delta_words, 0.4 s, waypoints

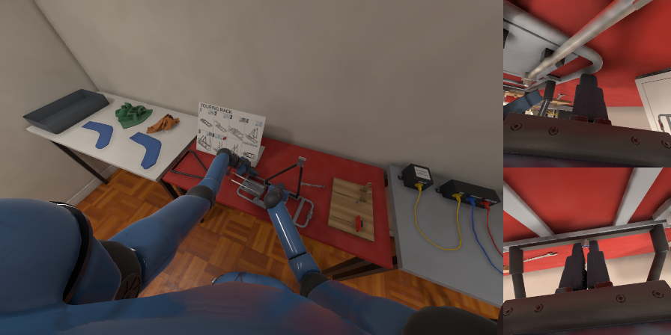R 160 769 471, 33 67 67, -90 0 44, 9. L 19 776 572, 70 71 2, -2 -1 100, 0. Base. Camera 805, 0 78 62, 100 0 0

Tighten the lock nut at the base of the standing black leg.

R down 1 away 1 cw 26 open 10 L left 1 down 6 near 1 tipleft 1 open 1 B500500500
